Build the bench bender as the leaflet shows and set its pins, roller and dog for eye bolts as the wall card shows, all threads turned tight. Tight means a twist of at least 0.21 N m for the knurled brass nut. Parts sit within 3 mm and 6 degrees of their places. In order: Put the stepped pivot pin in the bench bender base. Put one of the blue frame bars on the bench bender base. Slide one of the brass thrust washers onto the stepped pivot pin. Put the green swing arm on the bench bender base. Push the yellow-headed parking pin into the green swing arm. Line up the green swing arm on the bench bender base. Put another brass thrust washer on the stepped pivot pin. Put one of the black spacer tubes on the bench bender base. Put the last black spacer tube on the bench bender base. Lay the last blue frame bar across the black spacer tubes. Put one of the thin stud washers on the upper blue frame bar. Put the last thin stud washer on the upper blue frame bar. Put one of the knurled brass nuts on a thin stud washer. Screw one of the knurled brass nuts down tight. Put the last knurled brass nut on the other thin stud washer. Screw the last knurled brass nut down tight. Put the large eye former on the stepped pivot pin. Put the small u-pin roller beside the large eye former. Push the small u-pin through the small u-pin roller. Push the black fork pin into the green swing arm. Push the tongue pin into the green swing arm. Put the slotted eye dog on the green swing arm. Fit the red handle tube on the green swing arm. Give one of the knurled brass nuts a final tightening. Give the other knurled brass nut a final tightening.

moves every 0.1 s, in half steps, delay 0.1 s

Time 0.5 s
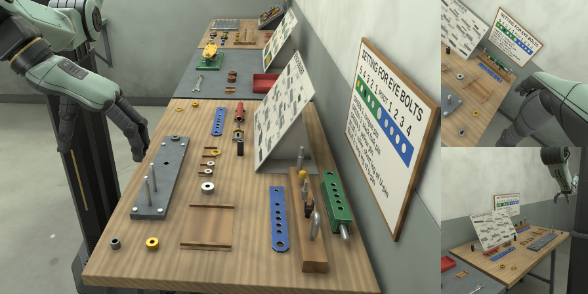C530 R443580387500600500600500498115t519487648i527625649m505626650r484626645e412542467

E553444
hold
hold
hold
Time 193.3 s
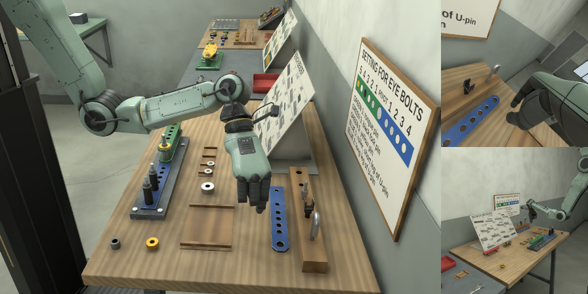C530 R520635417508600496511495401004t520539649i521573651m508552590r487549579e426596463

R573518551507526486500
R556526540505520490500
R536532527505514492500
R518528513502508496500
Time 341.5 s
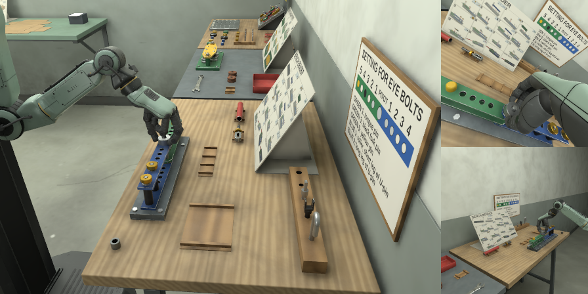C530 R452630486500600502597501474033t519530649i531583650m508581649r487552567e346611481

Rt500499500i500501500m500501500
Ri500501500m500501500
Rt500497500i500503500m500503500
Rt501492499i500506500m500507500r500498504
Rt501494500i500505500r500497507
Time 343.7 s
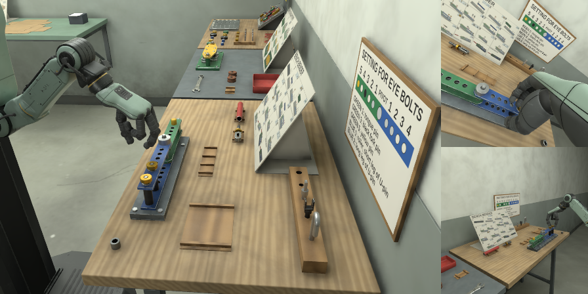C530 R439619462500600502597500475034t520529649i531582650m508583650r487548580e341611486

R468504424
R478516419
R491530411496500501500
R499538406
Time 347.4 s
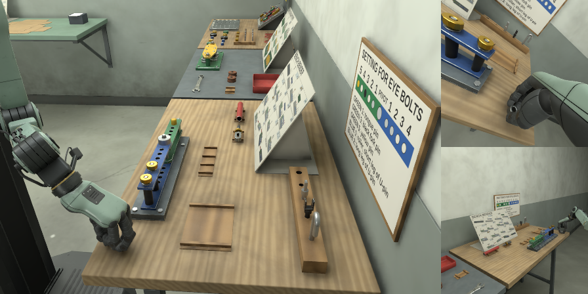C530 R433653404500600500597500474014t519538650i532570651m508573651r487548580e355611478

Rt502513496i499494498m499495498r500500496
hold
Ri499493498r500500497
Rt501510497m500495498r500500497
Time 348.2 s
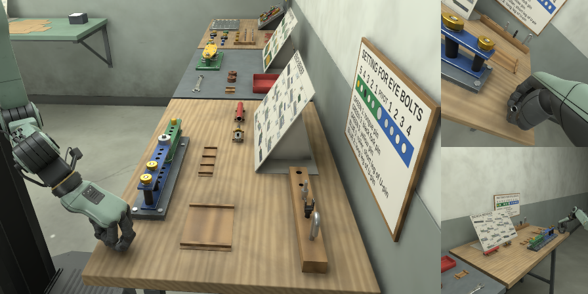C530 R433652404500600500597500474012t519540649i531570651m508574650r487549572e355611478

R498464539500498500500r500501497
R497458562500496500500
R495454577500494500500
R495450583500494500500r500502498
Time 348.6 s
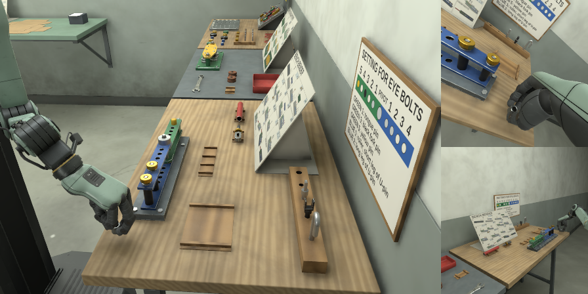C530 R432645412500600499597499475012t519540649i531570651m508574650r487550569e352611482

R496448587502494499500
R496448587502494499500
R496450587503494501500
R501454588503494501500
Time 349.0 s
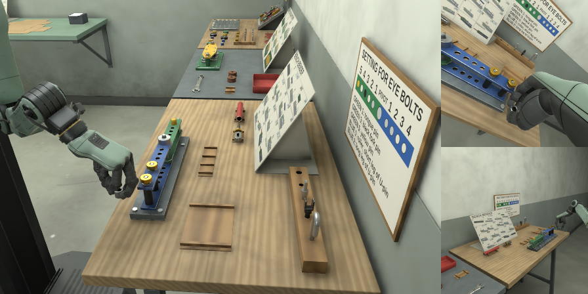C530 R431633431501600498598499479012t519540649i531570651m508574650r487552567e345611489

R515466586502494499500
R529478585502494499500
R543488583502494499500
R550498579502494499500
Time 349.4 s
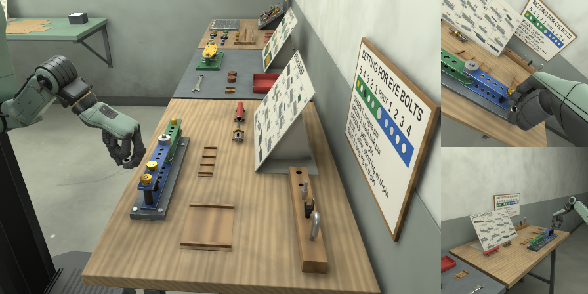C530 R435625453500600499599499484012t519540649i531570651m508574650r487552567e339610488

R553500575502492499500
R553500575502492499500
R545502568502494499500
R537504556501496497500
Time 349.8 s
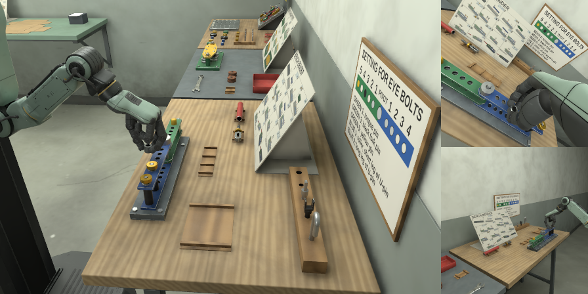C530 R447625470500600499599500489012t519540649i531570651m508574650r487552567e344611483

R524510534
R511518513500498500500
R503514503
R500506500
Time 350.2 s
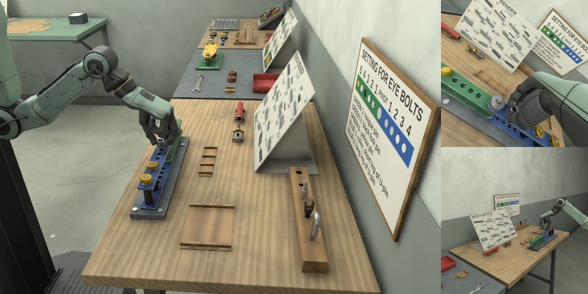C530 R451628476500600499600500491012t519540649i531570651m508574650r487552567e345611483

R498502501502500499500
hold
hold
R498502501499500498500
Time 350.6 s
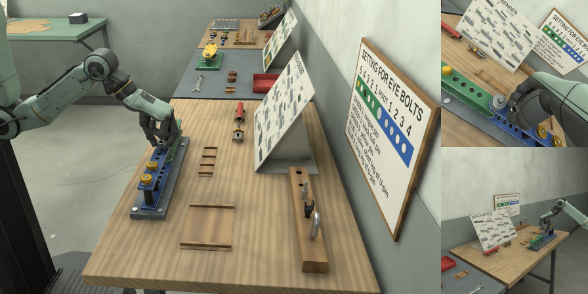C530 R451628477501600499600499491012t519540649i531570651m508574650r487552567e345611483

R499506503499500496500
R499508503499500496500
R498510501
hold
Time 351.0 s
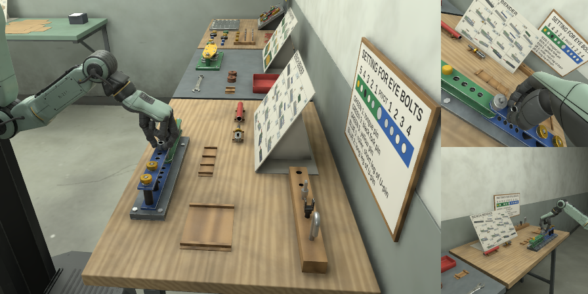C530 R451629477503600499600497491012t519540649i531570651m508574650r487552567e342611483

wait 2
Rt501507498i498495498m500496498
Rt500503499i499498499m500499499
Rt500499500i500501500m500501500
hold
Ri500501500m500501500
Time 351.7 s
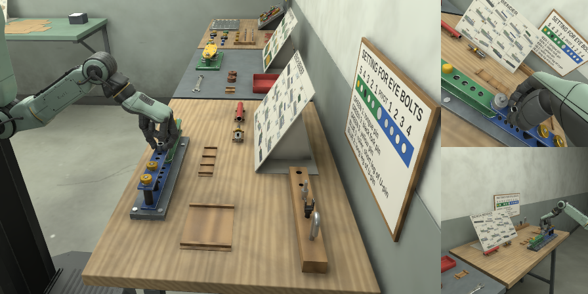C530 R451630477503600499600497491015t519539649i531571650m508574650r487552567e342611483

Rt500499500i500501500m500501500
Rt500497500i500503500m500503500
Rt501493500i500509500m500507500r500498504
Rt501493500i500510500m500508500r500497507
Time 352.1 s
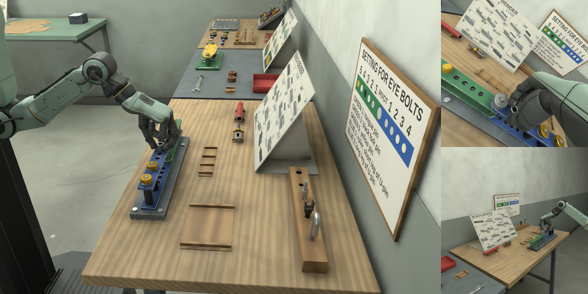C530 R451630477503600499600497491022t519536649i531575650m508578650r487551568e342611483

Rm500505500r500497509
Rt500498500i499503500m500501500r500499507
Rm500498500r500500505
Rr500500503
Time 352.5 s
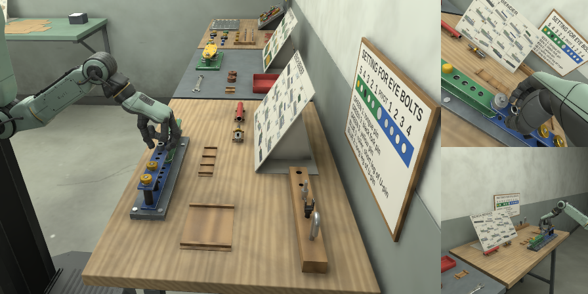C530 R451630477503600499600497491032t519531649i531582651m508583650r487549577e342611483

Ri500499500
Rr500500501
Rr500500501
hold
R500498500
R500486500
R500474500
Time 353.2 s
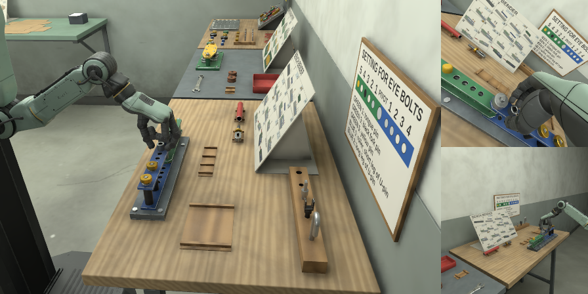C530 R451630477503600499600497491031t519531649i531581650m508581650r487549580e342611483

R500468500
R500468500
R500476500
R500484500
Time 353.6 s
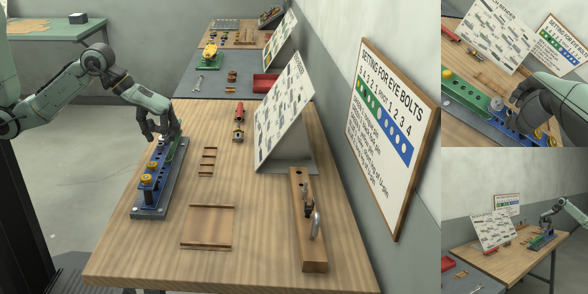C530 R451623477503600499600497491031t519531649i531581650m508581650r487549580e345611483

hold
hold
hold
Rt500499500i500502500
Rt500490502i499513502m499490493
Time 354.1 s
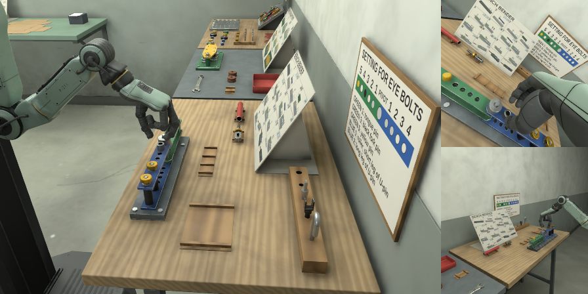C530 R451621477503600499600497491032t519531649i531581651m508581650r487549580e347611482

Rt500475502i496528502m499477474
Rt500465500i492536499m500475456
Rt500468497i493529496m500485454
Rt500479496i494517496m501494471
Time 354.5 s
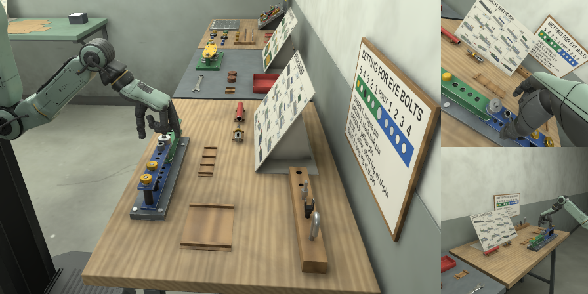C530 R451621477503600499600497491064t519502651i525614652m506555614r487549580e347611482

Ri496507498m501497488
Rm501499493
hold
R509498495500504500500t500508501i499498500
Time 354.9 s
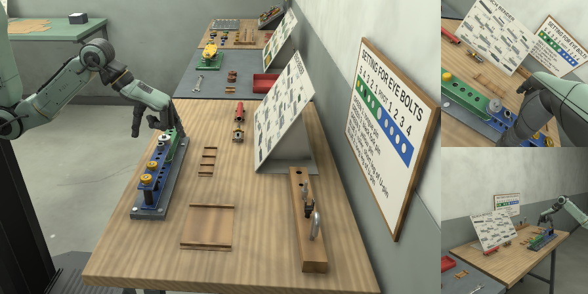C530 R451621477503600499600497491082t519487647i520623649m508553591r487549580e347611482

R524498488502512499500t500512501i499495501
R541496478502522499500t501514501i500493501
R555494470500530500500t500512500i500494499
R564494465498532501500t500511500i500496498
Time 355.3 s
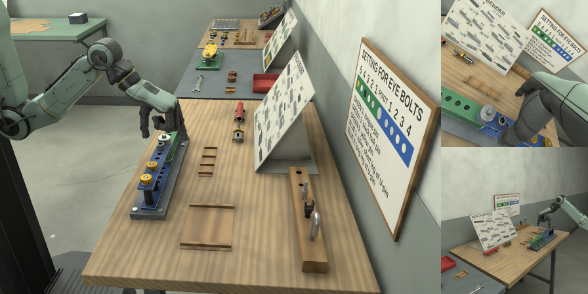C530 R459621472503600499597497476061t520502649i519612652m508553590r487549580e356611482

R566494464500534500500t500511500i500497498
R566494464500536500500t500511500i500496499
R564494465500534500500t500511500i500493500
R564494465500534500500t500510500i500490500
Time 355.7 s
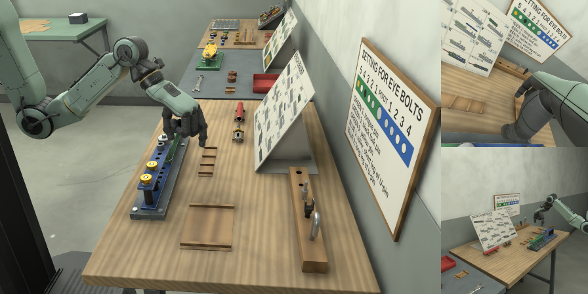C530 R472620465502600499589498454047t520514649i520608650m508553590r487549580e368610481

R566494464500536500500t500508500i500489500
R566494464497536499500t500501500i500489500
R566494464497534499500t500501500i500489500
R564494465500534500500t500502500i500495500
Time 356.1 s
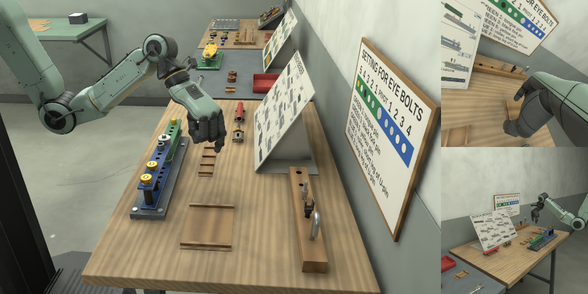C530 R489618456501600499571499429032t520521649i520592650m508553590r487549580e389604480

R566494462500534500500t500499500i500499500
R566494462500534500500t500504500i500496500m500500498r500500499
R566494464499534498500t500499500i500499500m499500500r500499500
R566494464499534498500t500501500i500498500r500499500
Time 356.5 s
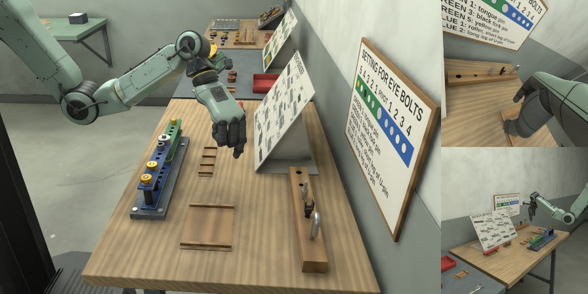C530 R502617449500600500552500415029t520523649i520589650m508553589r487549579e402598478

R564494465500534500500m500500501r500500501
R562494465500534500500t500501500
R559494469499532498500
R554494472499528498500
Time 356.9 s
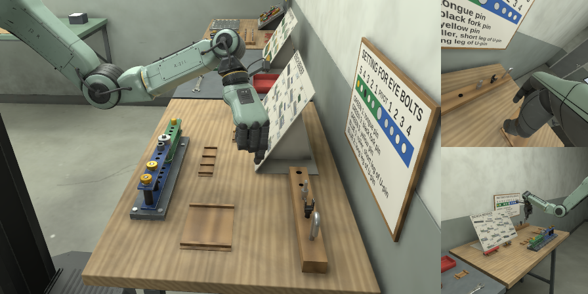C530 R518616440500600500524500403028t520523649i520589650m508553590r487548580e424582476

R545496475500522500500
R534496481500518500500
R523498486499512498500
R514498491499508498500
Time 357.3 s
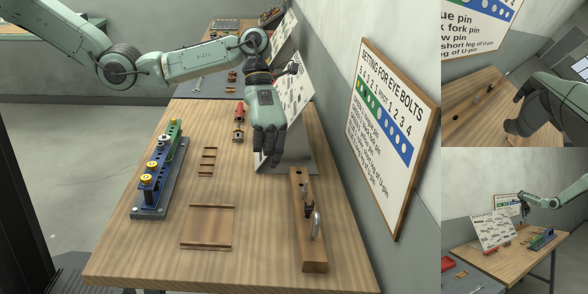C530 R525615436500600500511500401028t520523649i520589650m508553590r487548580e432572474

hold
hold
hold
hold
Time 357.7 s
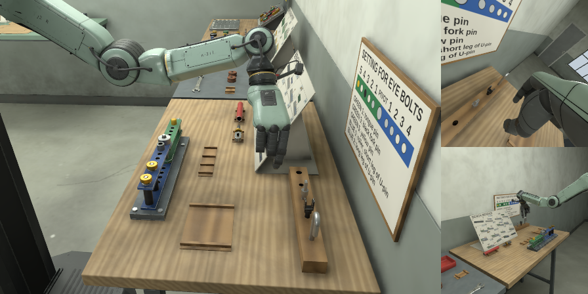C530 R526615435500600500508500400028t520523649i520589650m508553590r487548580e435569474

B502500498
B512500489
B526499476
R507504496 B538499464
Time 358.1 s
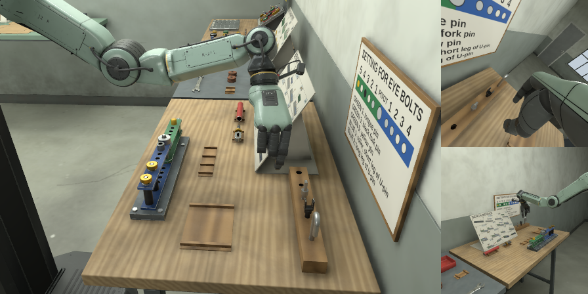C530 R528614431501600500507500400028t520523649i520589650m508553590r487548580e436570472

B544498459
B545498458
B540498464
B528499475
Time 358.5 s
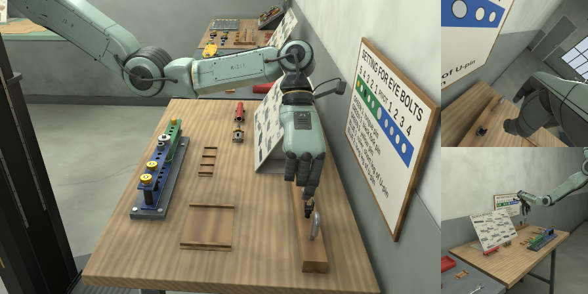C530 R541616403500600500494500400028t520524649i520589650m508553590r487548580e452569457

B514499488
R495494507
hold
hold
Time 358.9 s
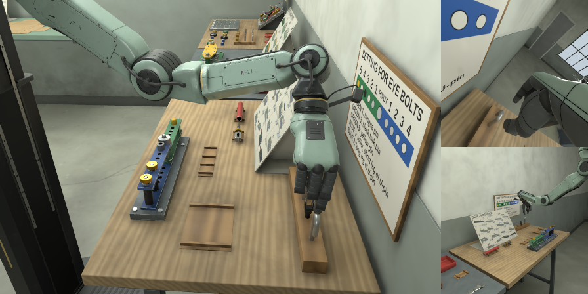C530 R543615396500600500491500400028t520524649i520589650m508553590r487548580e459569450

hold
hold
hold
hold
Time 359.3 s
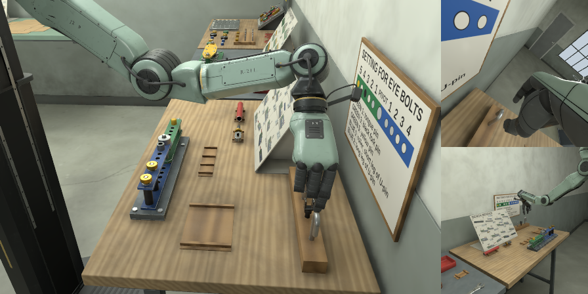C530 R543615396500600500491500400028t520524649i520589650m508553590r487548580e459569450

R496512502 B500500500
R496528502
R498530501
R501520502
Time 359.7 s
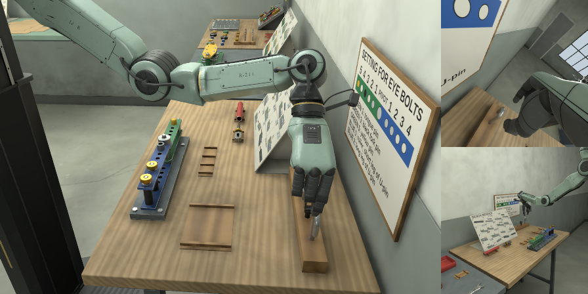C530 R542620397500600500491500400028t520524649i520589650m508553590r487548580e458571451

R501510502
R498502501
hold
hold
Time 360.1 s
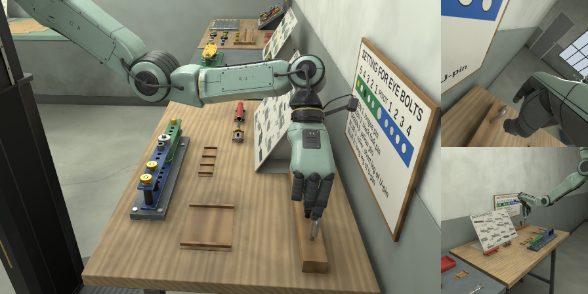C530 R542621397500600500491500400028t520524649i520589650m508553590r487548580e458571451

hold
R508514498
R512530496503498501500
R512532496504498500500
R507530496
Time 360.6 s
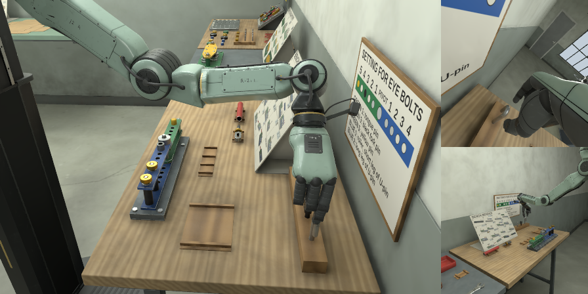C530 R543624396500600501492501400028t520524649i520589650m508553590r487548580e459569450

R504524498
R500516500
R500508500
hold
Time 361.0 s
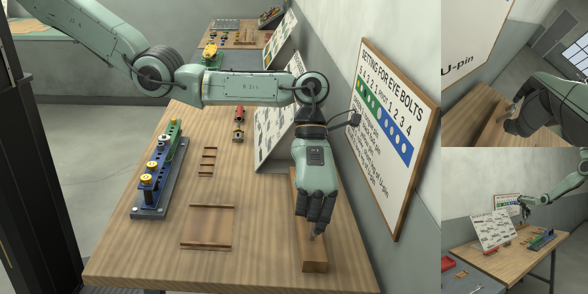C530 R544630396500600502492502400028t520524649i520589650m508553590r487548580e460567450

hold
Rt500501500i500498500
Rt500505500i500495500
hold
Rt500504500i500495500
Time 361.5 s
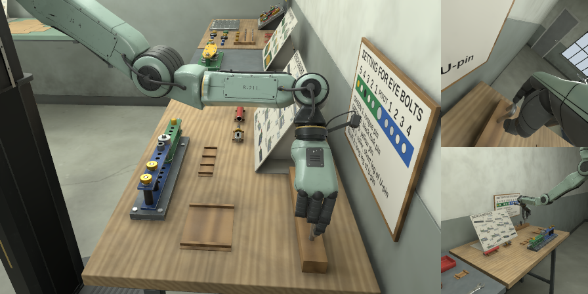C530 R544630396500600502492502400024t520526649i520586650m508553590r487548580e460567450

Rt500504500i500495500
Rt500504500i501495500
Rt500504500i501495500
Rt500502499i500497499r500500499
